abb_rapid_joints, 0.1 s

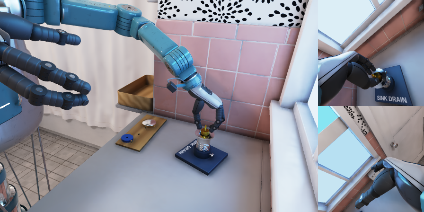R joints 40 -6 -31 134 -8 -109 112, 477 -20 395, 57 75 -33, 67 -66 -34, 96, tips 15 -12 123, 21 106 124, 4 106 125. L joints 83 56 -99 85 52 -47 60, 585 374 121, 0 0 -100, -98 -20 0, 22, tips 16 -28 124, 24 -65 125, 5 -65 125. Torso joints 371. Base. Camera 695 -228 469, -37 82 -43, 90 43 3
T_ROB_R: MoveAbsJ [40.5,-6.2,-31.3,134.1,-7.6,-109.1,111.7], vmax, fine, tool0;
T_ROB_R: g_MoveTo 96.0;
T_ROB_R: Set_thumb [15.0,-12.0,123.1];
T_ROB_R: Set_index [21.2,105.6,124.2];
T_ROB_R: Set_middle [4.1,106.3,125.3];
T_ROB_L: MoveAbsJ [83.3,55.8,-99.0,84.6,51.6,-47.1,59.8], vmax, fine, tool0;
T_ROB_L: g_MoveTo 21.8;
T_ROB_L: Set_thumb [16.4,-28.1,124.4];
T_ROB_L: Set_index [24.0,-64.7,125.3];
T_ROB_L: Set_middle [5.1,-65.1,124.7];
Set_torso [370.6];
Set_base [0.0,0.0,0.0];

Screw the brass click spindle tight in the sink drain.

T_ROB_L: MoveAbsJ [85.4,57.9,-97.1,92.1,48.4,-57.9,70.3], vmax, fine, tool0;
T_ROB_L: g_MoveTo 42.3;
T_ROB_L: Set_thumb [15.0,-15.8,123.9];
T_ROB_L: Set_index [24.0,-76.9,125.3];
T_ROB_L: Set_middle [6.1,-78.3,124.7];
Set_base [-0.1,0.0,0.0];
